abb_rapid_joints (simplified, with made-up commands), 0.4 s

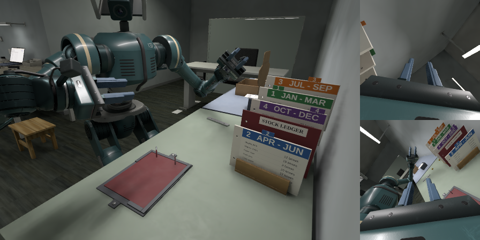R joints 28 63 -10 98 -34 78 -31, 426 -256 288, 6 99 -11, 81 -11 -57, 33. L joints 11 46 -9 127 -56 2 -18, 481 189 345, 69 -55 47, -69 -29 66, 33. Torso joints 326. Base. Camera 849 -502 410, -64 66 -39, 72 70 1
T_ROB_R: MoveAbsJ [28.2,63.1,-10.0,97.6,-34.1,78.1,-30.7], v10, fine, tool0;
T_ROB_R: g_MoveTo 32.9;
T_ROB_L: MoveAbsJ [11.5,46.0,-8.9,127.4,-56.3,1.9,-17.7], v10, fine, tool0;
T_ROB_L: g_MoveTo 33.0;
Set_torso [326.1];
Set_base [0.0,0.0,0.0];

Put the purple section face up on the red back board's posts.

T_ROB_R: MoveAbsJ [41.7,46.7,-28.2,75.5,-39.0,97.0,-28.9], v300, fine, tool0;
T_ROB_L: MoveAbsJ [21.8,54.7,-38.3,131.1,-47.6,-35.5,-42.5], v300, fine, tool0;
